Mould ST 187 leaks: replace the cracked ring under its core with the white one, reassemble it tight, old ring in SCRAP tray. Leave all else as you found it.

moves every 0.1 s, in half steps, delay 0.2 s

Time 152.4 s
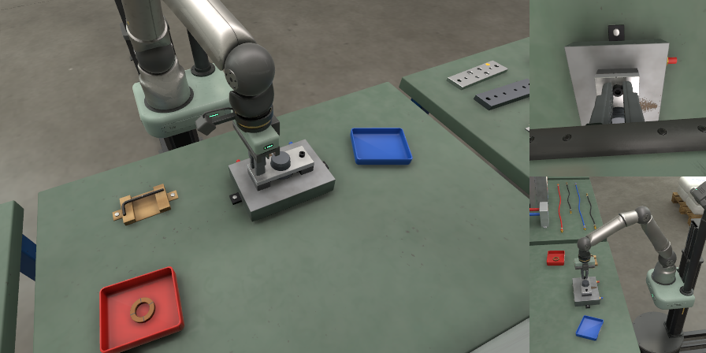C551 R494627360500600500476500597012e440541427

R501500498500618500500
R501500498500616500500
R501500498500616500500
R501500498500618500500
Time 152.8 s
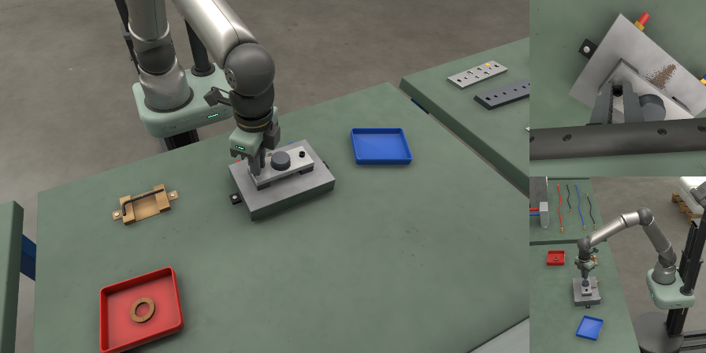C551 R494627360500600500561500579012e443541430

R501500498500618500500
R500500497500616500500
R500500497499616502500e525502517
R500500497499618502500
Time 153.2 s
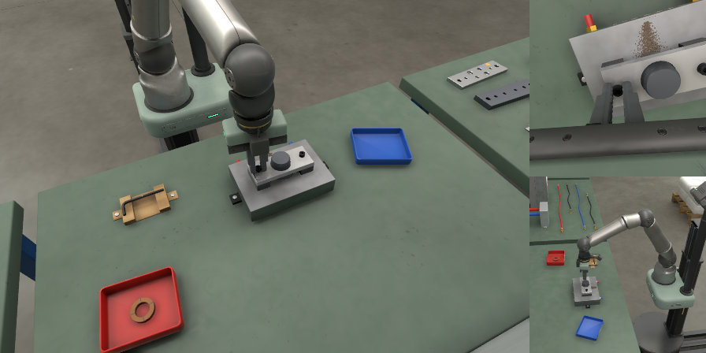C551 R494627360500600501600500502012e447541433

R500500497499618502500
R500500497500618500500
R500500497500616500500
R500498497499612502500
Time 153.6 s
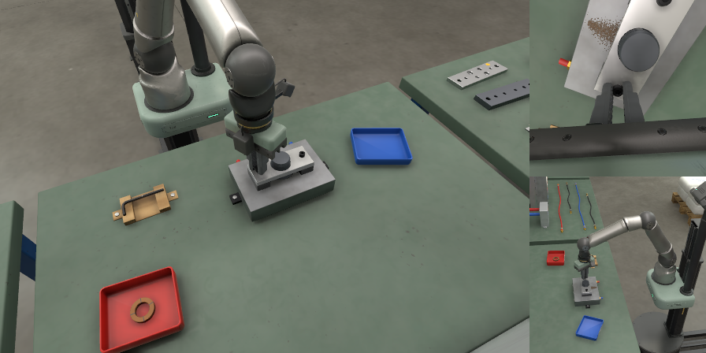C551 R494627360500600501564501424012e452542436

R500498497499604502500
R500498497499578502510
R500498497498536499509
R498500499500510500500
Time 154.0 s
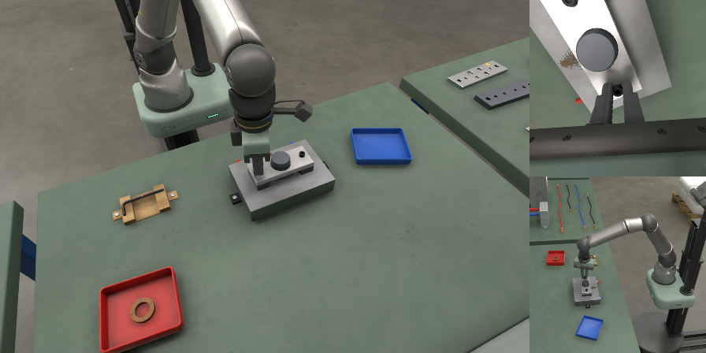C551 R494627360500600501489501401014e456543438

hold
R500502500500476500500
R499502502500436500500
R500500500500408500500
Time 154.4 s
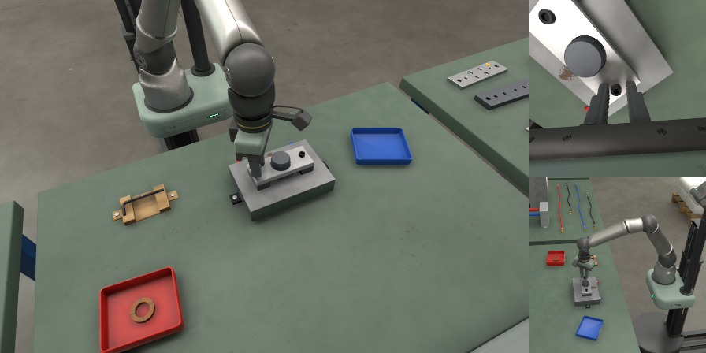C551 R494627360500600500482500402021e456542438

R500500500500392500500
R500500500500384500500
R500500500500382500500
R500500500500384500500
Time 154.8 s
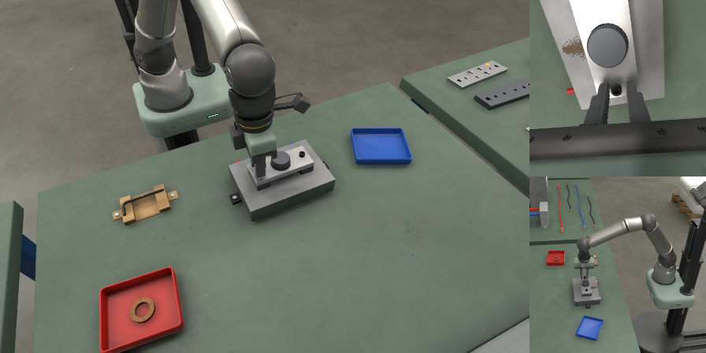C551 R494627360500600500551500414021e452542435

R500500500500384500500
R500500500500382500500
R500500500501382498500
R500500500501384498500
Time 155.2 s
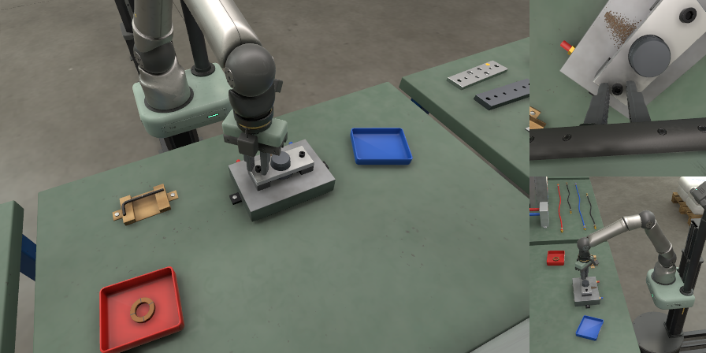C551 R494627360500600500599500486021e447541433

R500500500500384500500
R500500500500382500500
R500500500500382500500
R500500500500384500500
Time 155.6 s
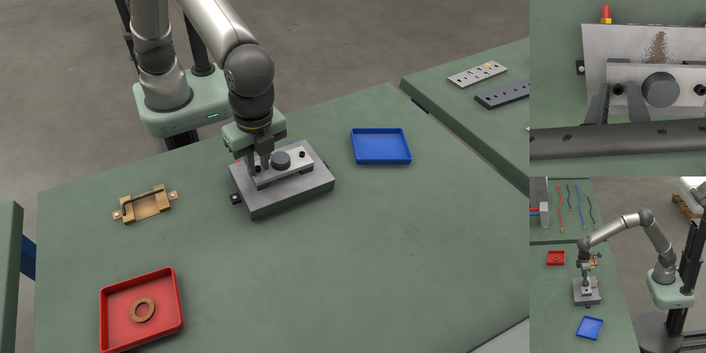C551 R494627360500600500573500569021e443541430

R502500501500384500500
R500500500500382500500
R500500500500382500500
R500500500500384500500
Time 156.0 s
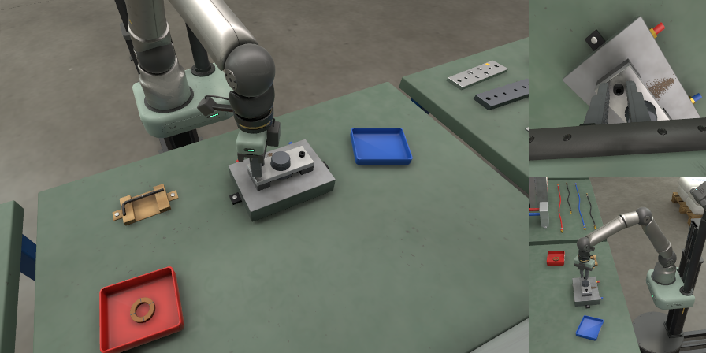C551 R494627360500600500492500600021e439541427

R500500500500384500500
R500500500500386500500
R500500500501394498500
R500500500501424498500
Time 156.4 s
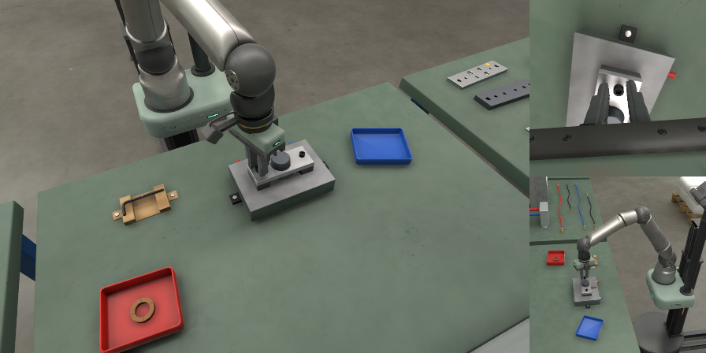C551 R494627360499600500418499557021e436542424

R500500500500466500500
hold
hold
R500500500500500500500
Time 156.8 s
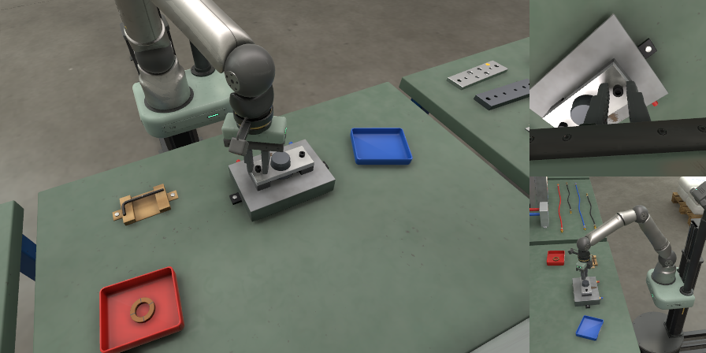C551 R494627360500600500401500515021e434543422

hold
hold
R500500500500500500479
hold
hold
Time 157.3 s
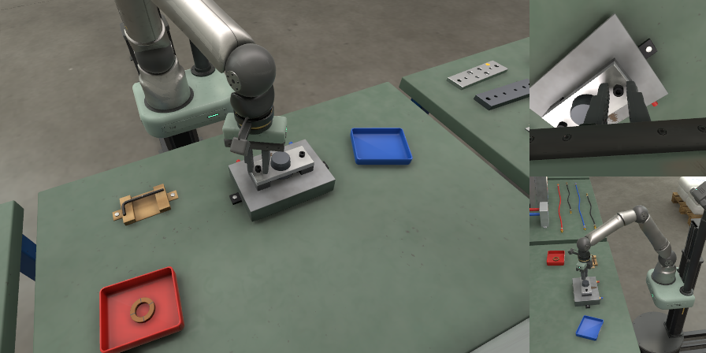C551 R494627360500600500401500515019e434543422

hold
R500500500498522499500
R500500500498562499500
R500500500500594500500
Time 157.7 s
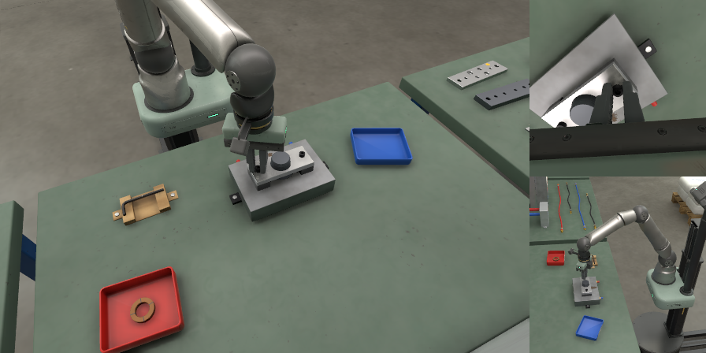C551 R494627360500600500402500521012e434542423

R500500500500610500500
R503500500500614500500
R503500500500616500500
R503500500500616500500
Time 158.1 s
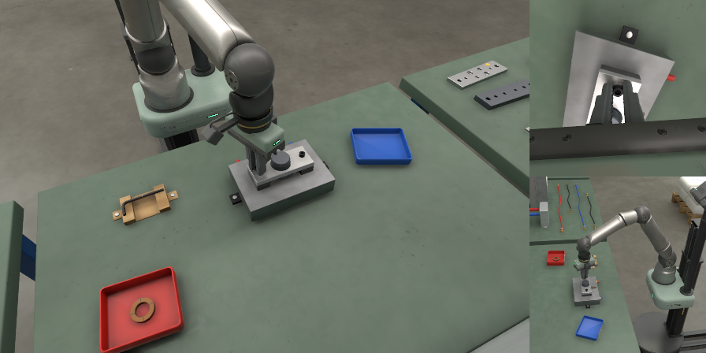C551 R493627360500600500446500584012e438541426

R501500498500618500500
R501500498500618500500
R502500497500616500500
R502500497500616500500
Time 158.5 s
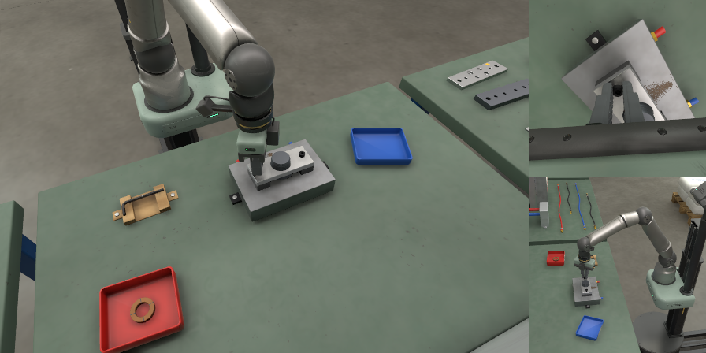C551 R493627360500600501532500595012e441541429

R502500497498618499500
R502500497497618500500
R501500496499618502500
R501500496500618500500
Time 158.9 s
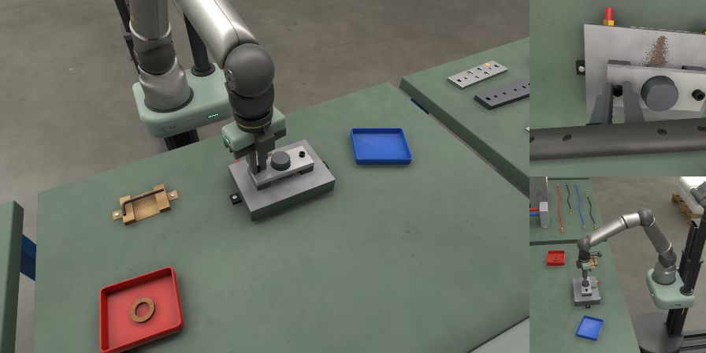C551 R494627361500600501594500535012e445541431

R501500496498616499500
R501500496497616500500e524502518
R499500494499618502500
R498500496499618502500
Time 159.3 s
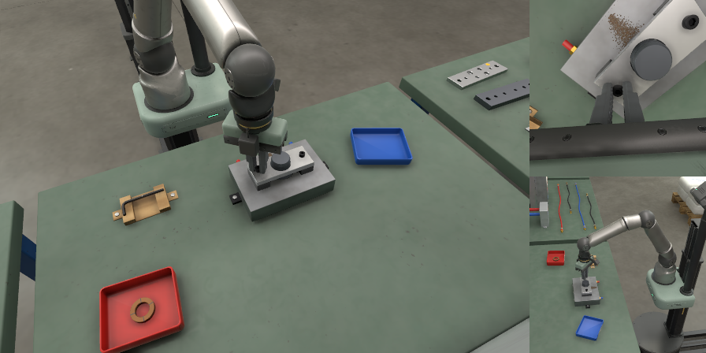C551 R494627361500600501586500449012e450541434

R498500496497618500500
R498500496499612502500
R498500496499604502500
R498500496499578502510
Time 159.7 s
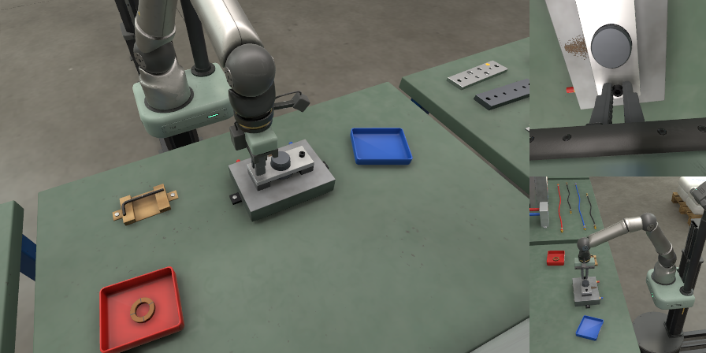C551 R494627360500600501516501401012e454542437

R498500499500536500509
R498500499
hold
R500500500499478502500
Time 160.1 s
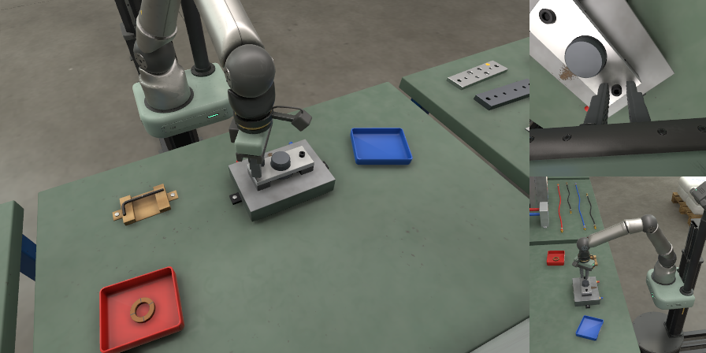C551 R494627360500600501480501402021e456543438

R500500500499438502500
R500500500500408500500
R500500500501392498500
R498500499500384500500
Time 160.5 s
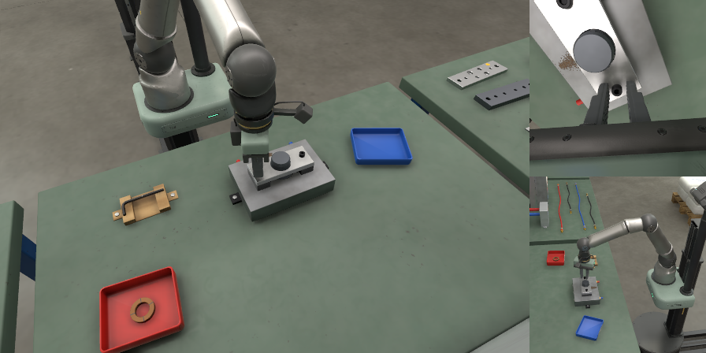C551 R494627360500600500521500402021e454542437

R500500500500382500500
R500500500500382500500
R500500500500384500500
R500500500500384500500
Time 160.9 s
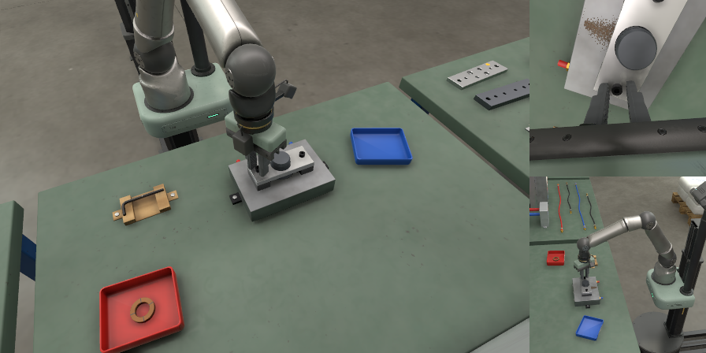C551 R494627360500600500589500455021e450541434

R500500500501382498500
R500500500501382498500
R500500500500384500500
R500500500500384500500
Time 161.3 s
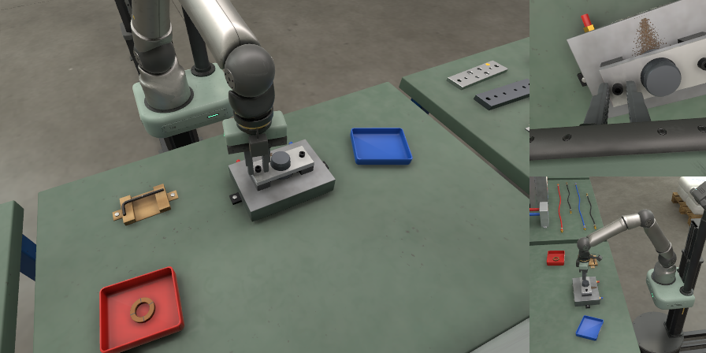C551 R494627360500600500591500541021e445541431

R500500500500382500500
R500500500500382500500
R500500500500384500500
R500500500500384500500
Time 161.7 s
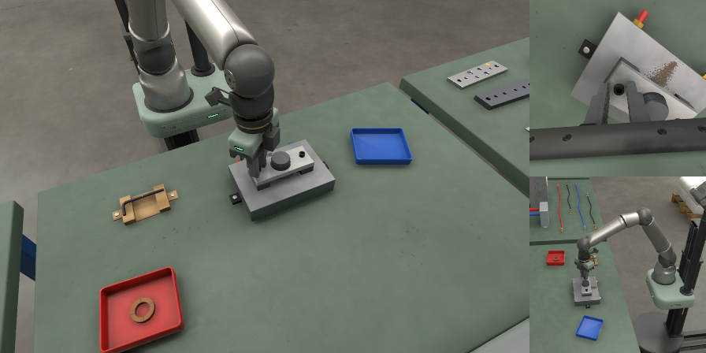C551 R494627360500600500525500597021e441541428

R500500500500382500500
R500500500500382500500
R500500500500384500500
R502502501500388500500
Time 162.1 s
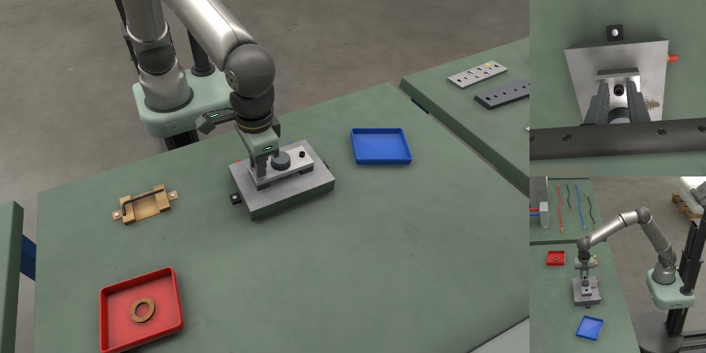C551 R494627360500600500440499580021e437542425

R500502500500396500500
R500500500501422498500
R500498500501464498500
R500500500
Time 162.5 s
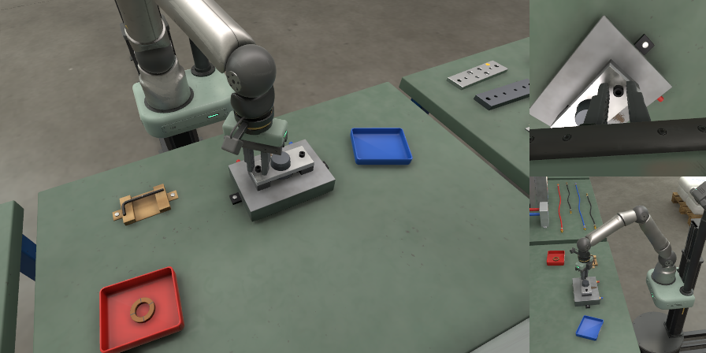C551 R494627360500600501402500518021e434543422

hold
hold
R500500500500500500479
hold
hold
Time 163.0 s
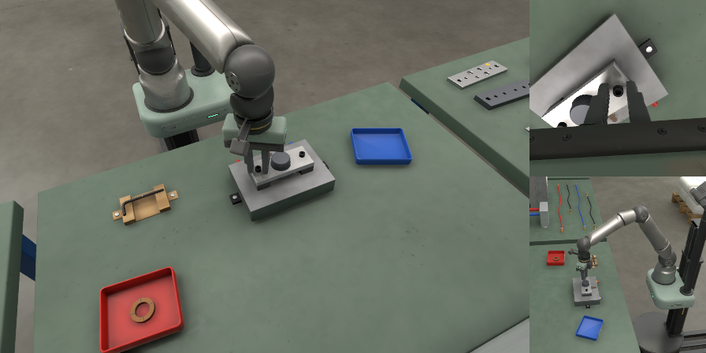C551 R494627360500600501401500515016e434543422

hold
R500500500500522500500
R500500500500562500500
R500500500500594500500
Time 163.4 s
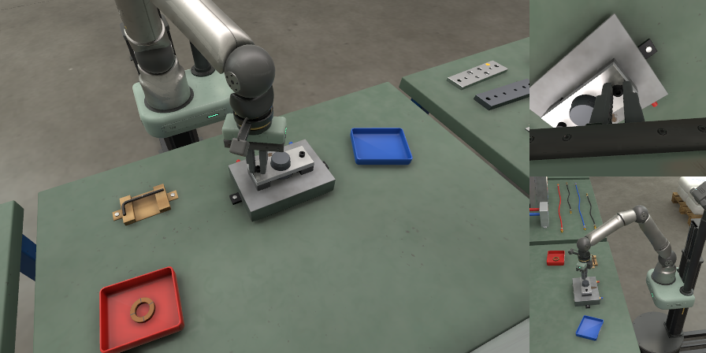C551 R494627360500600501402500521012e434543422

R500500500499608502500
R501500498499614502500
R503500500500618500500
R503500500500618500500
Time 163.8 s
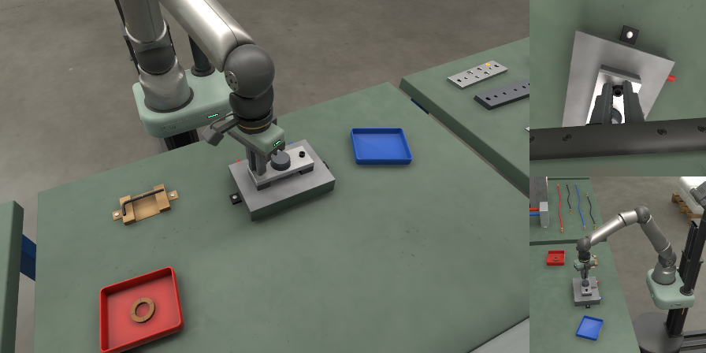C551 R494627360499600500445500584012e438542426

R501500498500618500500
R501500498500616500500
R502500497498616499500
R502500497498618499500
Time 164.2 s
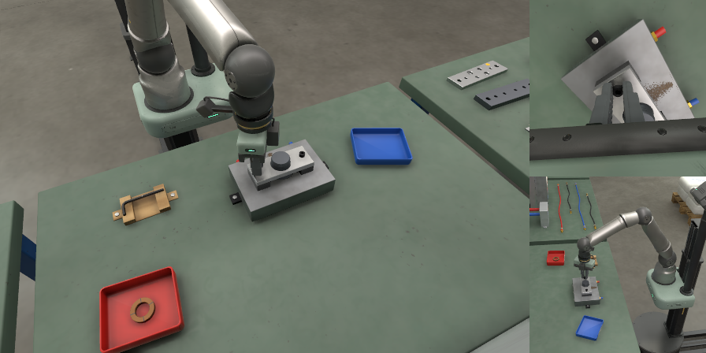C551 R493627360500600501531499595012e442541428

R502500497500618500500
R502500497500618500500
R501500496499618502500
R501500496497618500500
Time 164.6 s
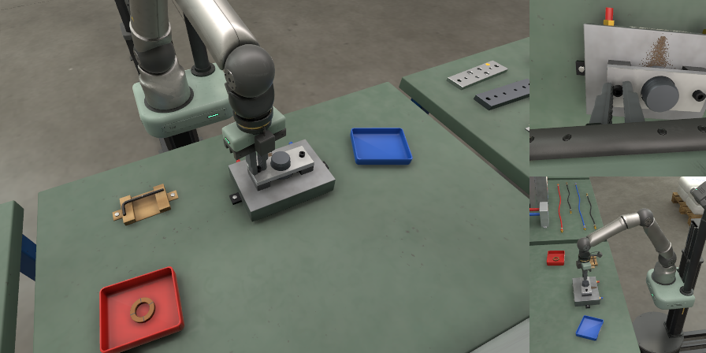C551 R494627361500600501594500535012e445541431

R501500496497616500500
R501500496498616499500e525502517
R499500494500618500500
R498500496499618502500
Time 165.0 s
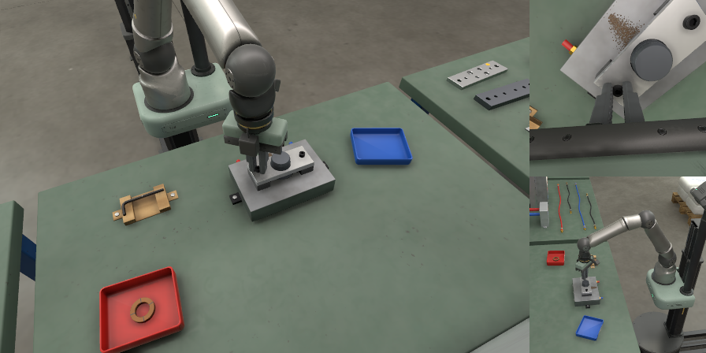C551 R494627361500600501586500449012e450541434

R498500496499618502500
R498500496499612502500
R498500496499606502500
R498500496499578502510
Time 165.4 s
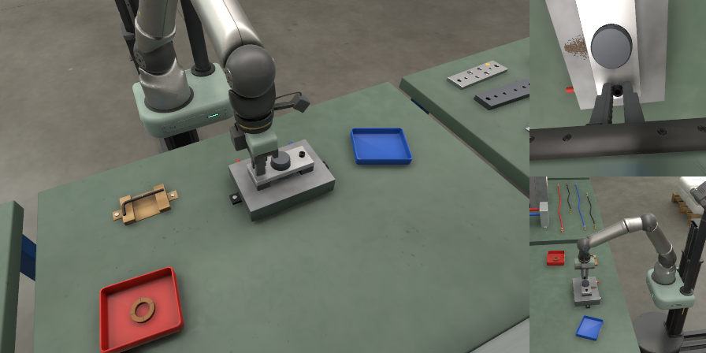C551 R494627360500600501516501401012e455542437

R497500498499536502509
hold
R502500501500500500500
R502500501500476500500
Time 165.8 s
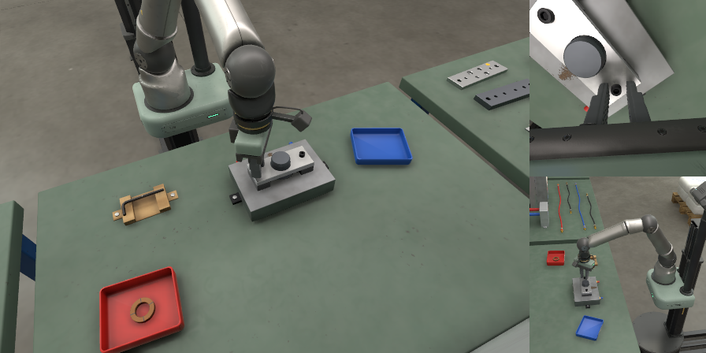C551 R494627360500600500480500402021e457543438

R500500500500438500500
R498500499500408500500
R498500499500392500500
R500500500501384498500
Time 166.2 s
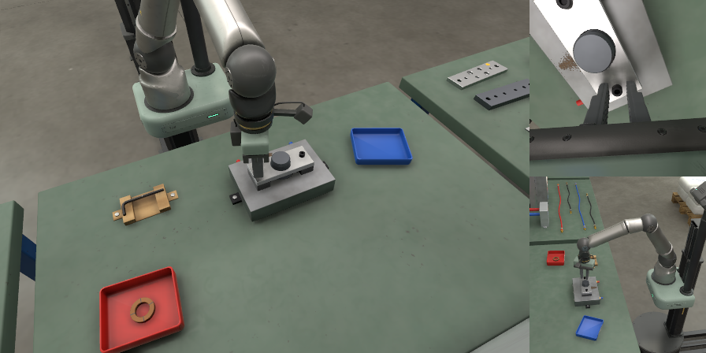C551 R494627360500600500521500402021e454542437

R500500500501382498500
R500500500500382500500
R500500500500384500500
R500500500500384500500
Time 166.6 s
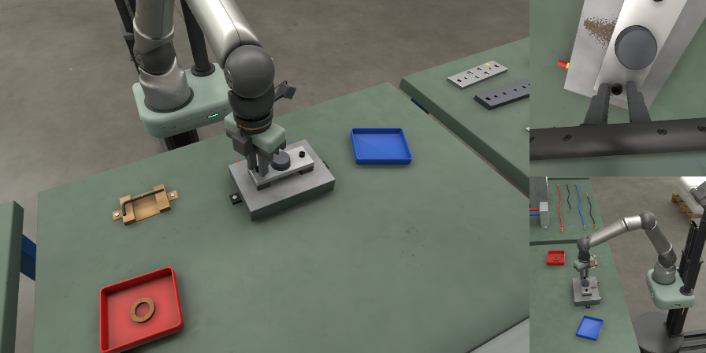C551 R494627360500600500589500455021e450541434

R500500500500382500500
R500500500500382500500
R500500500500384500500
R500500500500384500500
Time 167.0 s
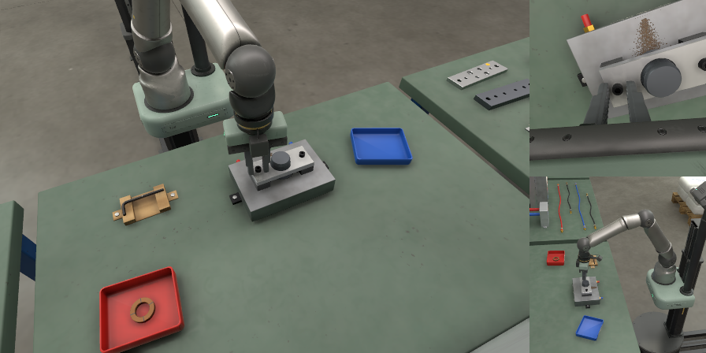C551 R494627360500600500591500541021e446541431

R500500500500382500500
R500500500500382500500
R500500500500384500500
R500500500500384500500
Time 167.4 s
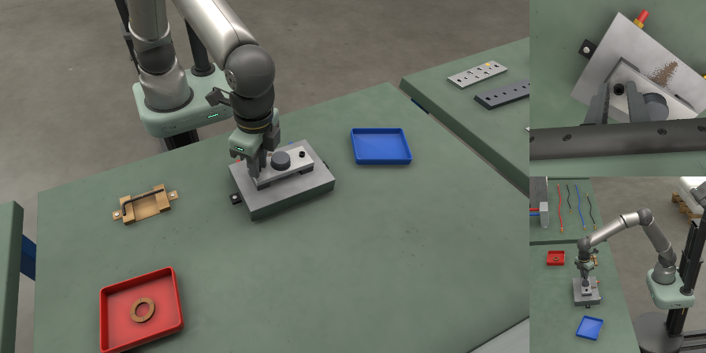C551 R494627360500600500525500597021e442541429

R500500500500382500500
R500500500500382500500
R500500500500384500500
R500500500500388500500
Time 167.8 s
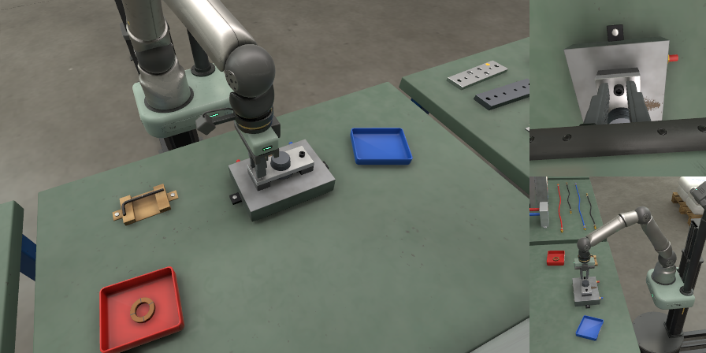C551 R494627360500600500440500580021e437541425

R500500500500394500500
R500500500500422500500
R500500500500464500500
hold
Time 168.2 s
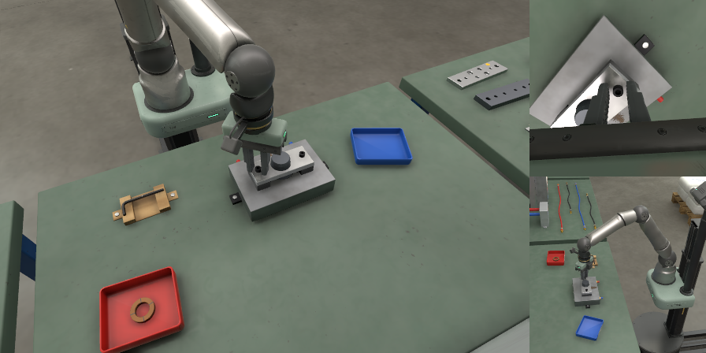C551 R494627360500600500402500518021e434542423

hold
R502500501500502500479
hold
R500500500
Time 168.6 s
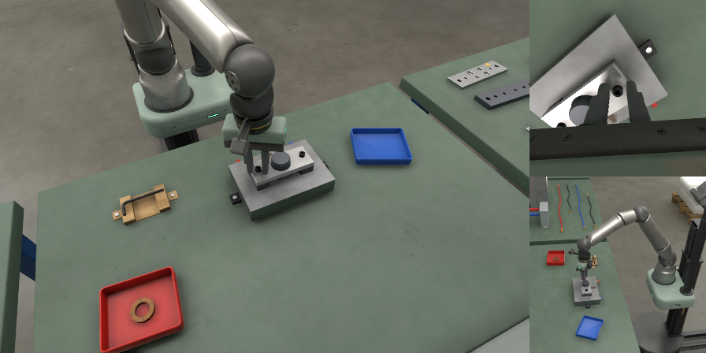C551 R494627360500600500401500515013e434542422

hold
R500500500500506500500
R500500500500540500500
R500500500500580500500
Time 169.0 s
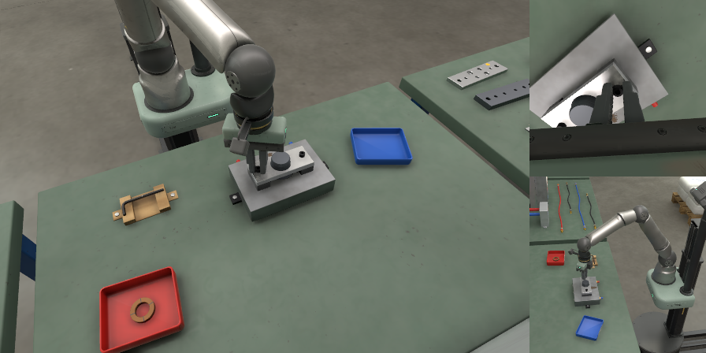C551 R494627360500600500401500517012e434542423

R500500500500604500500
R500500500500612500500
R501500498500616500500
R501500498500616500500
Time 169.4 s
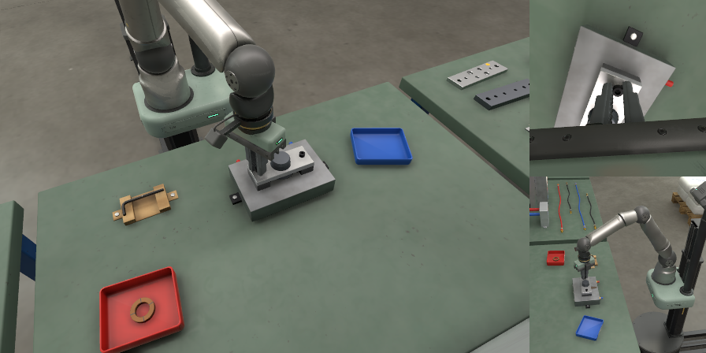C551 R494627360500600500437500578012e437542425

R501500498500616500500
R501500498500618500500
R501500498500618500500
R502500497500618500500
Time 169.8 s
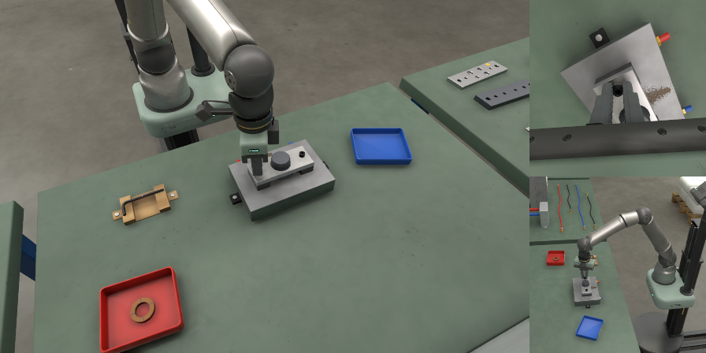C551 R493627360500600501521499598012e441541428

R502500497499616502500
R502500497499616502500
R501500496498618499500
R501500496498618499500
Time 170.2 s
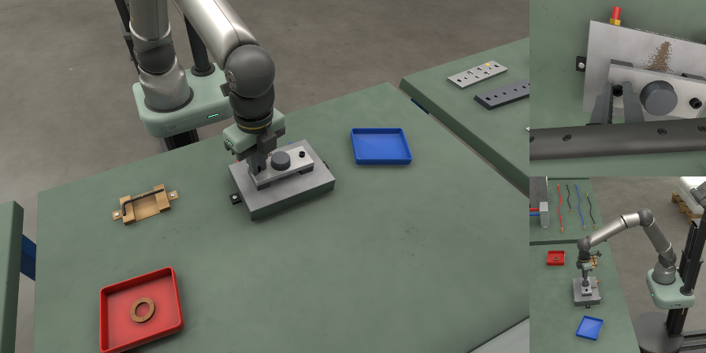C551 R494627361499600501589500546012e445541431

R501500496499616502500
R501498496499618502500
R501498496497618500500
R500498497497618500500
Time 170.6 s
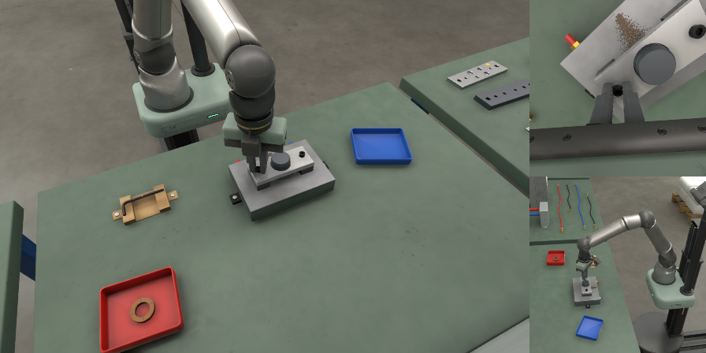C551 R494627361500600501591501459012e449541433

R498498496498618499500
R498498496500616500500e525506517
R498498496499608502500
R500498497499594502510
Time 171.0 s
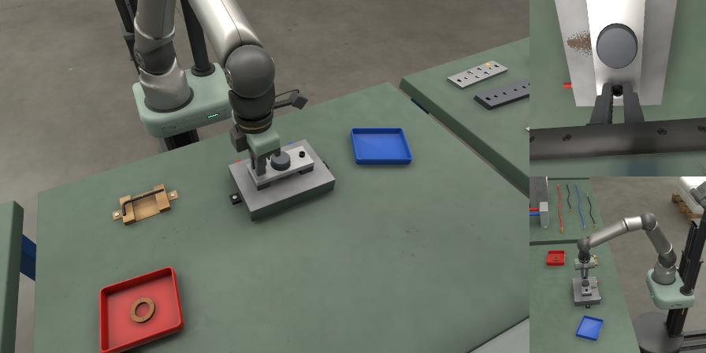C551 R494627360501600501525501403012e454542437

R500498497499556502509
R498500499499520502500
hold
R499500502500492500500
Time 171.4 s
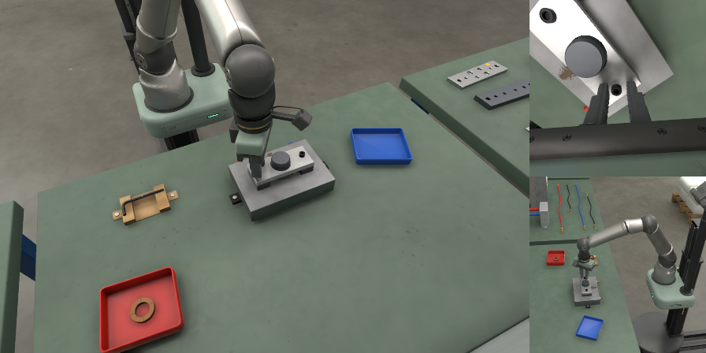C551 R494627360500600500480500402021e457543438

R500500500500458500500
R500500500500420500500
R500500500500396500500
R500500500500388500500
